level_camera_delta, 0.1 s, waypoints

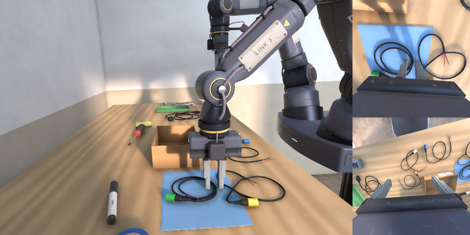R 164 27 817, 0 100 0, -8 0 -100, 110. L 78 272 438, 0 100 0, 100 0 -1, 20. Camera 289, -1 25 97, 100 4 0

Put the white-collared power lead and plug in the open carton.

R500500500500500500500 L500499499500500500500
